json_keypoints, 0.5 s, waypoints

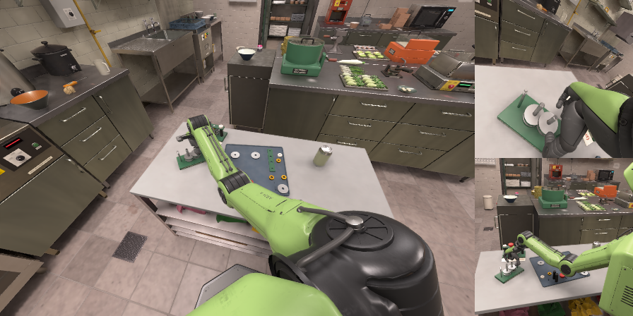R 707 -114 69, -7 4 -100, 100 4 -7, 34, tips 15 13 110, 16 81 111, 6 43 74, -10 40 66. Head -28 49. Camera 119 -37 633, 58 -31 -75, -48 -88 0
{"arm": {"points": [715.5, -118.8, 188.6, 680.5, -114.6, 70.7, 734.5, -112.6, 67.2], "thumb": [15.5, 12.8, 110.1], "index": [15.5, 80.6, 110.8], "middle": [6.2, 43.3, 73.9], "ring": [-9.8, 40.3, 66.0]}, "head": [-0.495, 0.847]}

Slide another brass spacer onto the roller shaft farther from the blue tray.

{"arm": {"points": [643.4, -185.9, 221.5, 618.5, -172.0, 102.9, 660.8, -180.4, 100.9], "thumb": [16.3, 20.0, 106.7], "index": [16.1, 74.2, 107.4], "middle": [6.2, 43.2, 73.3], "ring": [-9.8, 40.3, 66.1]}}
